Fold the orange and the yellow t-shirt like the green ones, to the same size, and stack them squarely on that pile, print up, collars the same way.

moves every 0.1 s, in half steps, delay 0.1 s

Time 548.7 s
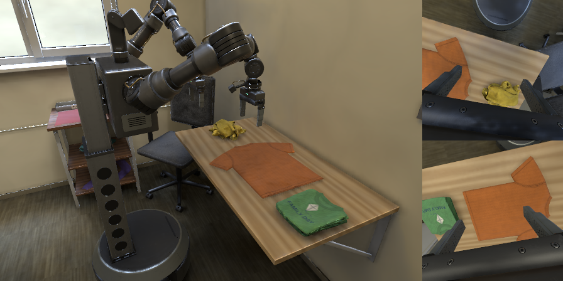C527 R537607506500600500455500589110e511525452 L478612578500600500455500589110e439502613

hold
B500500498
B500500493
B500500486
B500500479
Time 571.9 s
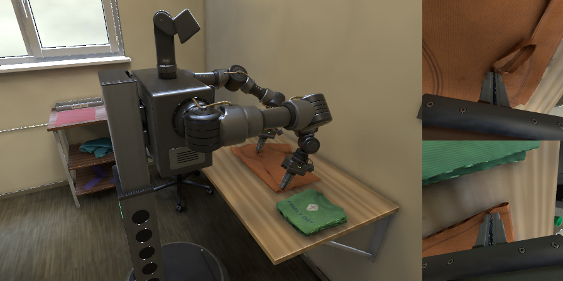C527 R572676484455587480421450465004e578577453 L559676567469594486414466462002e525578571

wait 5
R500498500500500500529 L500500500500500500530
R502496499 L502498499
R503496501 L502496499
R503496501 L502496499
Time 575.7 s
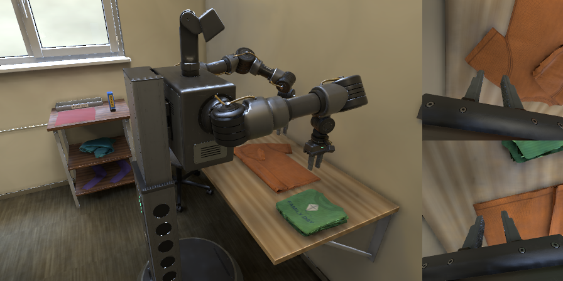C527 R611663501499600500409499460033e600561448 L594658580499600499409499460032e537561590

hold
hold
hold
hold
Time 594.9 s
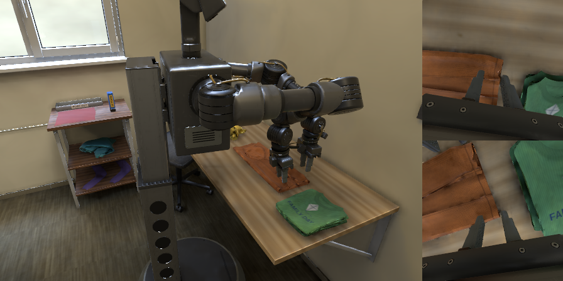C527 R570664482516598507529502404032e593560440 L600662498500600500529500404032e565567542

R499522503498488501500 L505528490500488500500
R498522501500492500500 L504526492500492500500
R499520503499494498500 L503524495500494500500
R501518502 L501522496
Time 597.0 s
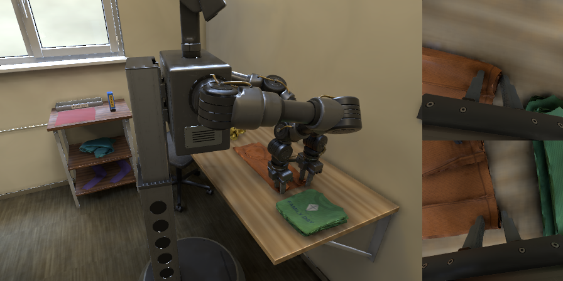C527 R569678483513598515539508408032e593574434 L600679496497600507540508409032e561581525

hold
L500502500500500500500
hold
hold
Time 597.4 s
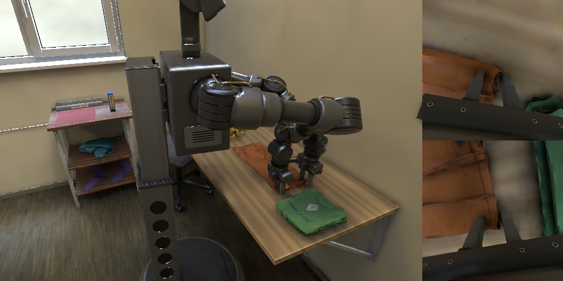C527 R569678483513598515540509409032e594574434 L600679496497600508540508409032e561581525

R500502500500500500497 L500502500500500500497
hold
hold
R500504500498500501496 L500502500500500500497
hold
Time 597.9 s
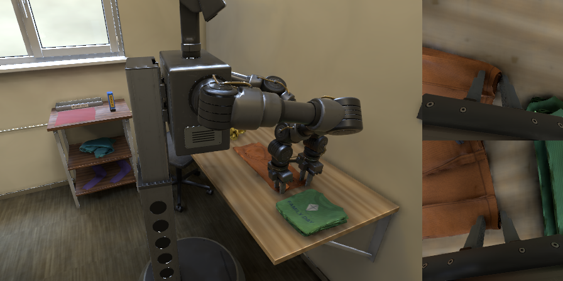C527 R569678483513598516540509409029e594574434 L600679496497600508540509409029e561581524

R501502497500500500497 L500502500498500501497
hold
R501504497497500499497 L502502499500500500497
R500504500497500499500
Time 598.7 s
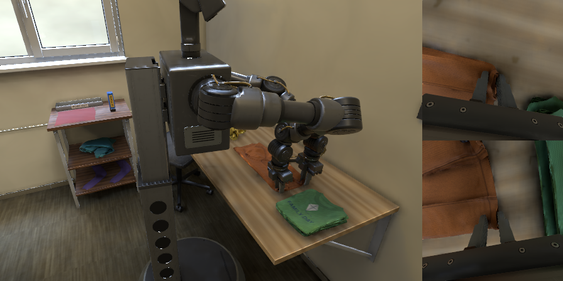C527 R569678483513598515540509409020e594574434 L600679497497600509540509409018e560581524

R501504497498500501497 L500504500497500499497
hold
R501504497497500499497 L502504499500500500497
hold
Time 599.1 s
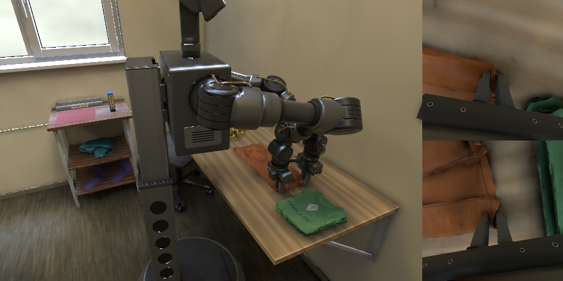C527 R569678483512598515540509409012e594574434 L600679497497600508540508409009e561581525

R501504497500500500497 L501504497500500500497
hold
R501504497500500500497
hold
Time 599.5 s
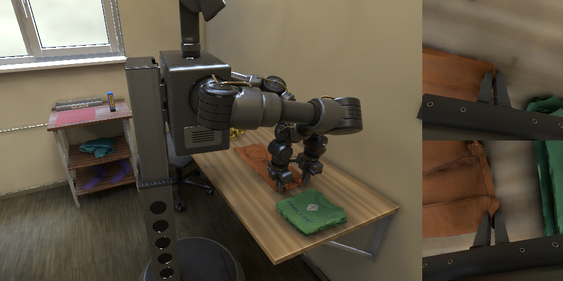C527 R569678483513598516540510409005e594574433 L600679496497600508540509409005e561581524

hold
L500504500498500501496
hold
hold
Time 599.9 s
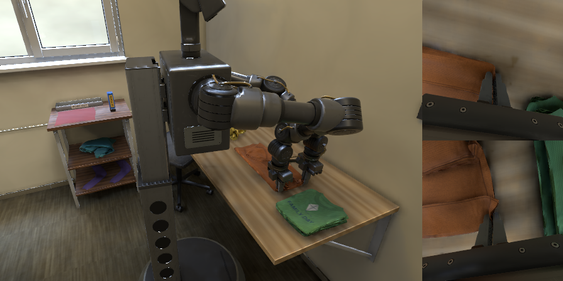C527 R569678483513598516540510409005e594574433 L600679496497600508540509409004e561581524

hold
hold
L500504500500500500508
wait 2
L500504500500500500508
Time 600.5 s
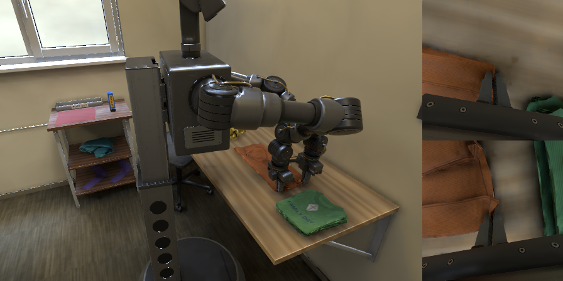C527 R569678483513598516540510409005e594574433 L600679496497600508539509409005e561581524

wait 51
L500504500500498500490
hold
R501496502 L499498503497500499500
R499488503 L499488504496500499500
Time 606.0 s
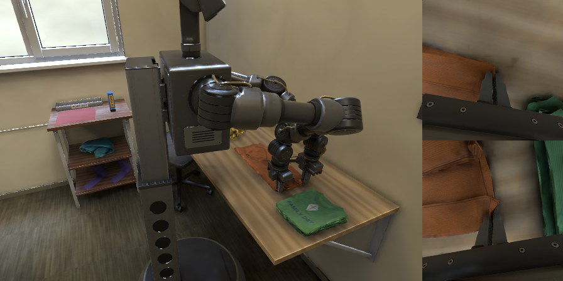C527 R569678483513598516540509409005e594574433 L600679496497600508540509409004e561581524

R496480508497500499500 L498478507493500498500
R495472512 L495470510493500498500
R492462515 L494462514491500497500
R491456518498500501500 L491458518490500495500
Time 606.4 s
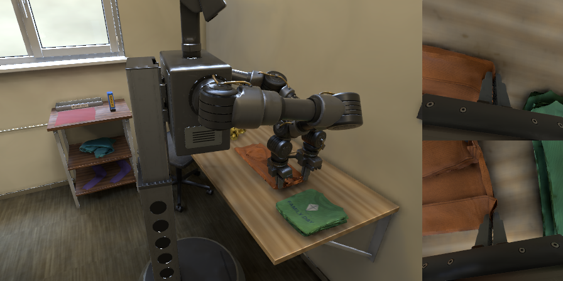C527 R568672485513598515540508409005e594569437 L599673499499600503540503408004e563576536

R490450522496500499500 L491450524488500495500
R488448529 L488448527486500496500
R486446534497500499500 L488446533486500494500
R484448535 L484448535486500494500
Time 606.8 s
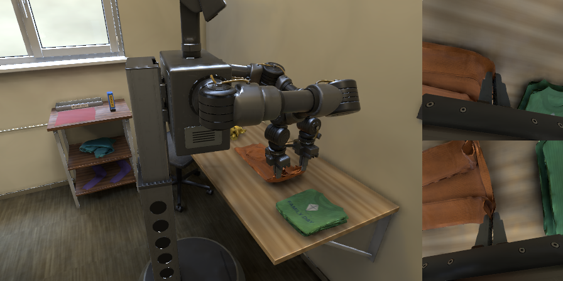C527 R567663489514598513540507408005e593562442 L598664503502600496540495408004e564571549

R484450537497500499500e482452550 L484448537486500496500
R483454539 L483452539486500496500
R483456543497500499500 L483454543486500494500
R481458546 L481458544486500494500
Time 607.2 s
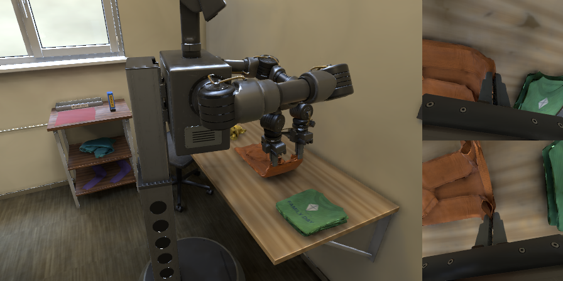C527 R563652498514598512540505408005e588551453 L594652512507599485539484410004e560565572

R479460547497500499500 L479462547486500496500
R479464547497500499500 L480464549488500495500e466480578
R478468549497500499500 L480468549487500494500
R479472551 L478472549486500494500
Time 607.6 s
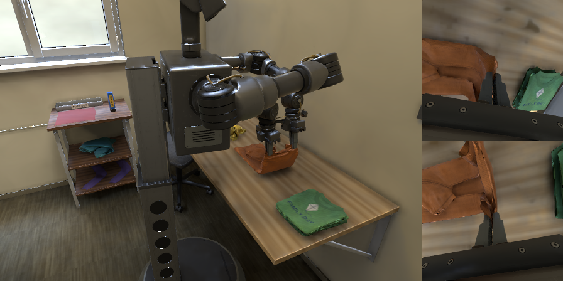C527 R559645508515598510540503408005e583545463 L590645522511597476539474411004e553561588

R475476554498500501500 L477476554486500494500
R477480554497500499500 L477480554486500496500
R479484551497500499500 L479484551488500495500
R481488546 L481488544488500495500
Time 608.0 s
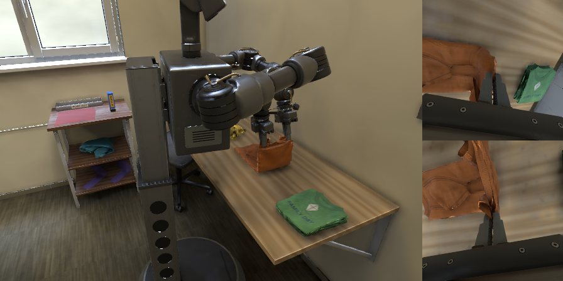C527 R555641517516598508540501408005e578543470 L586641531514594468538465414004e544561601

R483492539 L483494537491500497500
R487496531499500498500 L487496531492500496500
R490498522 L491498524493500498500
R493498517 L493498517
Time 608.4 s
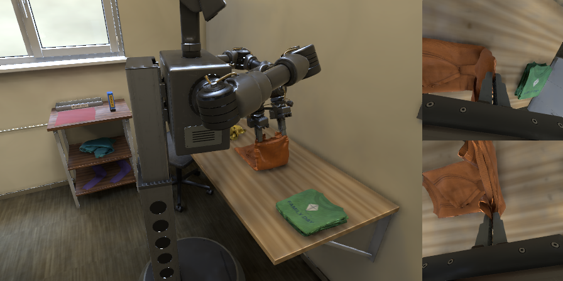C527 R551639525516598507540500408005e573543477 L582639539517591463537459416004e535562611

R497498509 L496498508497500499500
L499498503
hold
hold
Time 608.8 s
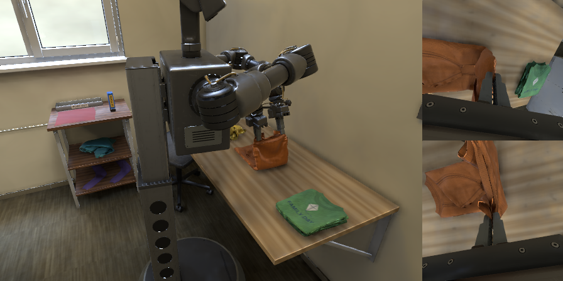C527 R551639527517598507540500408005e571543479 L581639540517591461536458417004e532563614

hold
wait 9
R500500500498500501500
hold
hold
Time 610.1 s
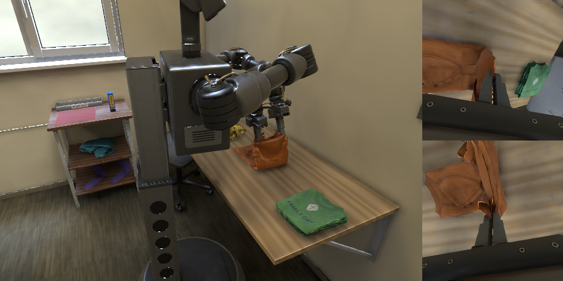C527 R551639527516598507540500408005e571543479 L582639540517591461536458417004e532563614

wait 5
R499500498 L501500497 B500500501
R499500498500502500500 B500500502
R501500497 L501500497 B500500504
R501500497 L501500496500502500500 B500500505
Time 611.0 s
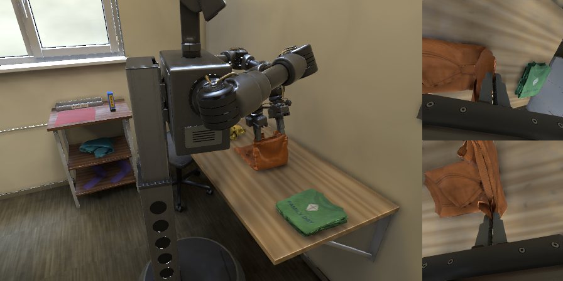C527 R550639527516598507540500408005e571543479 L581639540517591461537458417004e532563613

R503500495 L503500495 B500500507
R503500495500502500500 L504500492 B500500508
R504500492 L507500489497502499500 B500500509
R505498490500504500500 L508498487497504499500 B500500510
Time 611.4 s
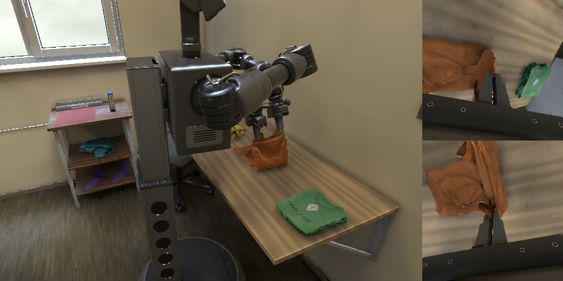C527 R550639528516598507541500409005e571543481 L581639542518591461537458418004e529563614

R506498487500504500500 L508498485500504500500 B500500512
R508500487500504500500 L509500482500504500500 B500500513
R508500487500504500500 L510500480500504500500 B500500514
R510500486500506500500 L512500479500506500500 B500500514
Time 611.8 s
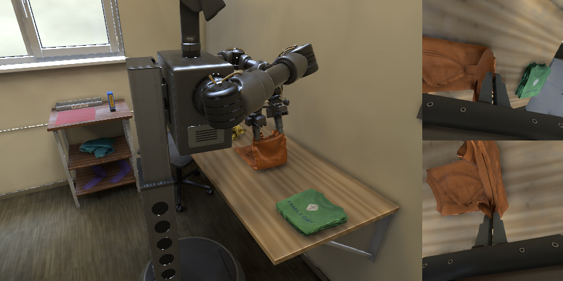C527 R549639528516598507542500409005e573543482 L580639543518590461538457418004e528563614

R510500484500506500500 L514500477500506500500e523492480 B500500516
R511500482500506500500 L515500476500506500500 B500500517
R512500479500506500500 L515498474499506498500 B500500518
R512500479500508500500 L514500472499506498500 B500500519
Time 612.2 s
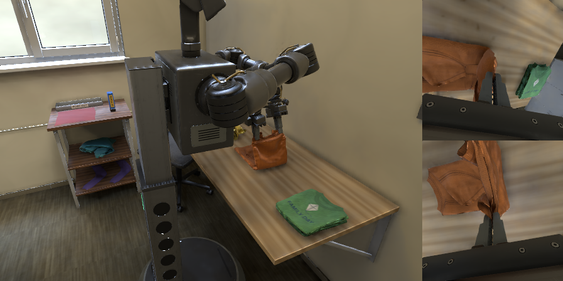C527 R549639529516598508542500409005e575543486 L580639544518591462539458418004e525562613

R514500479500508500500 L515500470500508500500 B500500520
R514500479500508500500 L517500469500508500500 B500500520
R515500474500508500500 L521498466500508500500 B500500521
R517498474500508500500 L521500466500508500500 B500500522
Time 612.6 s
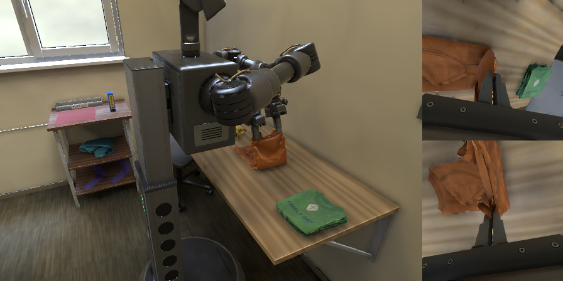C527 R548639530516598508543500410005e577543488 L579639544518591462539458418004e523562611

R517498474500508500500 L521500466500508500500 B500500522
R517500474500510500500 L522500464497510499500 B500500523
R517500474498510501500 L521498462497510499500 B500500523
R517500474498510501500 L524498463500508500500 B500500523
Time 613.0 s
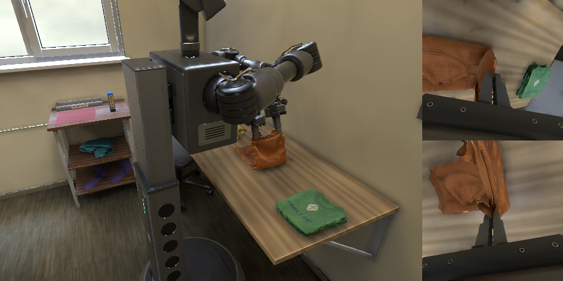C527 R548639530516598508543500410005e580543492 L579640545519590462539457419004e519562609

R519500473500510500500 L523498461500510500500 B500500524
R518500471500510500500 L523500461500510500500 B500500525
R518500471500510500500 L523500461499510498500 B500500525
R518500471500510500500 L525500460499510498500 B500500524
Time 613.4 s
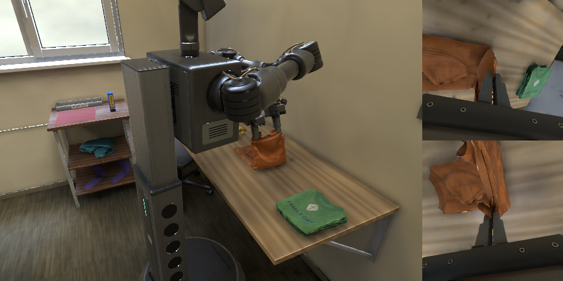C527 R548639530516598508544500410005e582543497 L578639545519591462540458419004e516562606

R520500470499510498500 L524500458500510500500 B500500524
R520500470499510498500 L524500458500510500500 B500500524
R520498470500510500500 L524498458500510500500 B500500524
R518498471500510500500e517492482 L524498458500510500500 B500500524
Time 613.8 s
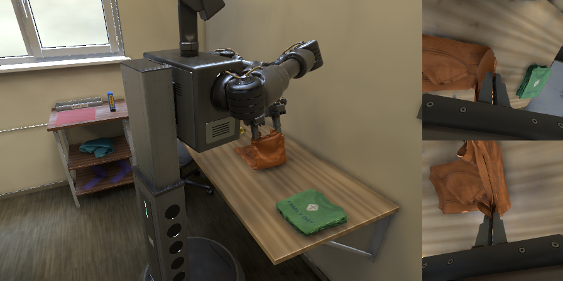C527 R548639531516598508544500410005e585542503 L578639546519591462540458419004e513562601

R518500471500510500500e517492482 L525500460500510500500 B500500524
R518500471500510500500 L523500461499510498500 B500500524
R520500470498510501500 L523500461499510498500 B500500523
R520500470498510501500 L523500461500510500500 B500500522
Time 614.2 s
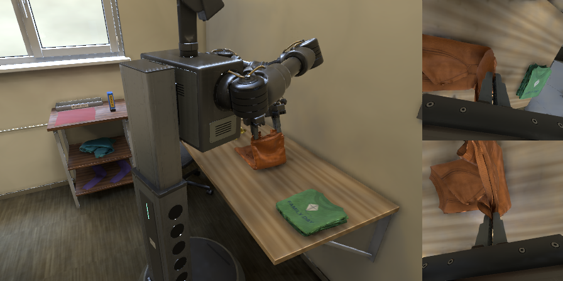C527 R548639531516598508544500410005e586541507 L578639546519591462540458419004e511562598

R519500473500510500500 L523500461500510500500 B500500521
R519500473500510500500 L523498461500508500500e533490464 B500500521
R517500474500510500500 L522498464500508500500 B500500520
R515498474500510500500 L521500466498508501500 B500500520
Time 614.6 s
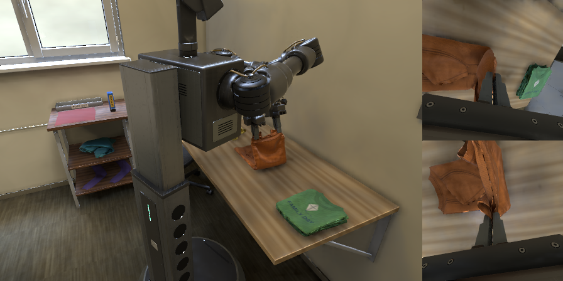C527 R548639530516598508543500410005e588541512 L579639545519591462540458419004e509560592

R515498476500508500500 L521500466497508499500 B500500519
R515500476500508500500 L519500467499508498500 B500500518
R515500476500508500500 L519500469500508500500 B500500517
R514500477500508500500 L518500471500508500500 B500500516
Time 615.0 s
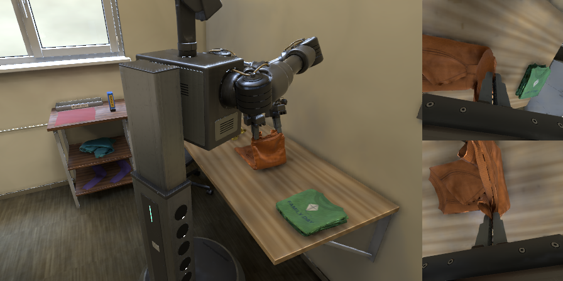C527 R548639530516598508543500410005e589541516 L579639545519590462540457419004e508560588

R514500479500508500500 L518498471500508500500 B500500515
R513500481500506500500 L516498472500508500500 B500500513
R512500484497506499500 L515500474500506500500 B500500512
R511500482497506499500 L514500477500504500500 B500500511
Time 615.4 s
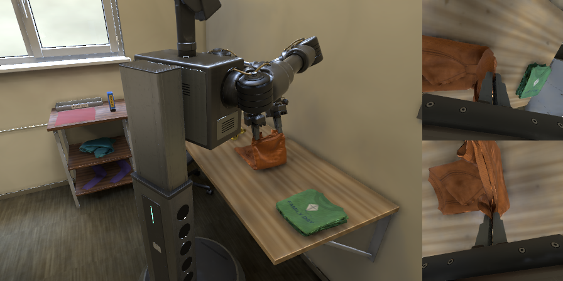C527 R549639529516598508543500410005e589541519 L580639544518591462539458418004e508560583

R510500484500506500500 L512500479499504498500 B500500510
R508500487500504500500 L511500482499506498500 B500500509
R506500487500504500500 L509500482 B500500508
R506500487500504500500 L510500484500504500500 B500500506
